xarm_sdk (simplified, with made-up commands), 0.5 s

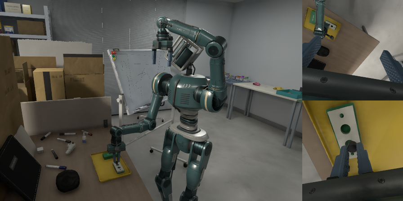R 465 -192 59, 0 1 -100, 97 -26 0, 16. L 288 2 708, 0 0 -100, 0 100 0, 110. Base. Camera 1054 777 809, -64 -71 -28, -75 66 4
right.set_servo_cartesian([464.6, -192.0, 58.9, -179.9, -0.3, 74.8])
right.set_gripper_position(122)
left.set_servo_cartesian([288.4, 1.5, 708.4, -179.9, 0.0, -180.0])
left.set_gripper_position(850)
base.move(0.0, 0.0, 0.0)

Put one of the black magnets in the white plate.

right.set_servo_cartesian([457.1, -194.0, 57.3, -179.8, -0.2, 74.8])
right.set_gripper_position(0)
left.set_servo_cartesian([288.4, 1.4, 708.4, -179.9, 0.0, -180.0])
